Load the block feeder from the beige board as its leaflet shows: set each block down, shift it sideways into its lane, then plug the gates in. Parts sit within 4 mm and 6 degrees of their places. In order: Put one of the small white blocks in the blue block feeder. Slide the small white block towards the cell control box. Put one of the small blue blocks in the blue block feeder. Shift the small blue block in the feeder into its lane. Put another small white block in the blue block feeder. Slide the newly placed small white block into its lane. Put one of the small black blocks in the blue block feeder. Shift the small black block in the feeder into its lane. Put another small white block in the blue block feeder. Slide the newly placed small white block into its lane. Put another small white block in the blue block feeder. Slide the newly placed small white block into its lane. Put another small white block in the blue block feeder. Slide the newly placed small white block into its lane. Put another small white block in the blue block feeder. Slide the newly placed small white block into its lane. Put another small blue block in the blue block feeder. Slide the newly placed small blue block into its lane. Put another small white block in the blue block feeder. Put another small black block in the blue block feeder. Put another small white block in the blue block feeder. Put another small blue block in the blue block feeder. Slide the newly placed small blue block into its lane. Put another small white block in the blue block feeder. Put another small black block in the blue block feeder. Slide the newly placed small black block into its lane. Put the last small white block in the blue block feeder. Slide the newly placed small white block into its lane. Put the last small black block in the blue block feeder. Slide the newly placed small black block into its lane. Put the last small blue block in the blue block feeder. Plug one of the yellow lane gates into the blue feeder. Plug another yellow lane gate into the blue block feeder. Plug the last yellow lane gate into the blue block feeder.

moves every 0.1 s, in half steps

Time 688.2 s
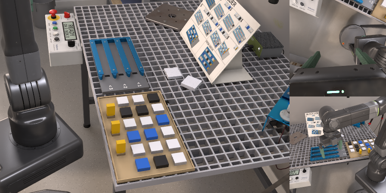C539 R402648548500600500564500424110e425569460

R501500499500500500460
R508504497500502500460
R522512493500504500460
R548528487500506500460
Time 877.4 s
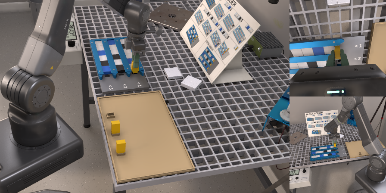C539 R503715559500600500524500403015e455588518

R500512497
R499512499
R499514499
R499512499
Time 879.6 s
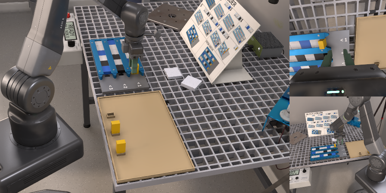C539 R500710542500600500524500403034e452581508

R481496390
R481498390
R481498390
R480498392
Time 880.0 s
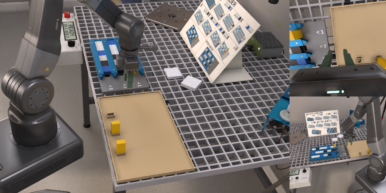C539 R496709519500600500524500403034e448576495

R478498391
R481498390
R481496390
R481496390
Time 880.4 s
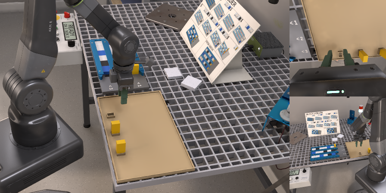C539 R492709495500600501524501403034e444573484

R481498393
R483498395
R486498411
R490498437
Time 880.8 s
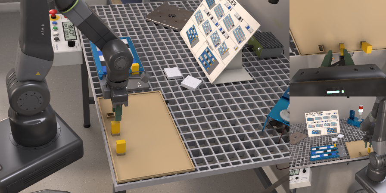C539 R488708475500600501524501403034e440571475

R494500465
R498500487
R500500497
hold
hold
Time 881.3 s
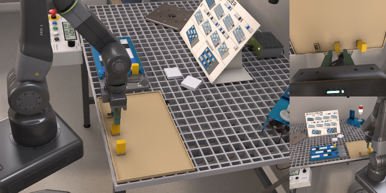C539 R488708472500600500524500403034e439571473

R499514501
R499528501
R501534501
R500532500
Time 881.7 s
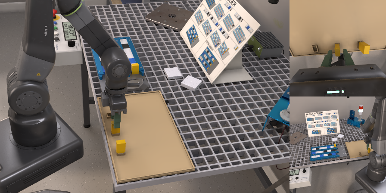C539 R488713472500600500524500403034e446572476

R500524500
R500512500
R499504501
hold
